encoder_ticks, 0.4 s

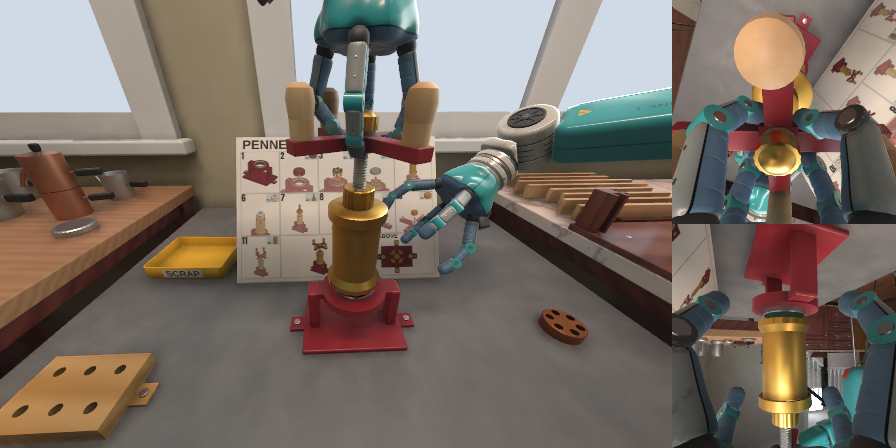R joints 62 49 -70 81 -46 65 47, 448 -116 141, -31 76 -57, -81 11 58, 105, tips 0 -59 123, 59 0 123, 0 59 123, -59 0 123. L joints 102 23 -75 87 -78 89 161, 411 -25 276, 0 0 -100, 22 97 0, 29, tips 0 19 121, 23 0 123, 0 -23 123, -19 0 121. Torso joints 448. Base. Head 0 28. Camera 169 0 309, 88 0 -47, 0 -100 0
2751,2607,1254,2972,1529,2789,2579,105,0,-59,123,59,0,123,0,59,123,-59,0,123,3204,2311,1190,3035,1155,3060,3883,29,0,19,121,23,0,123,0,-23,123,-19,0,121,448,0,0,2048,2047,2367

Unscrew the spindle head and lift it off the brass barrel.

2751,2607,1254,2973,1528,2789,2579,105,0,-59,123,59,0,123,0,59,123,-60,0,123,3211,2312,1195,3034,1161,3066,3883,14,1,-11,99,-25,-2,73,3,24,73,22,-3,84,448,0,0,2048,2047,2367
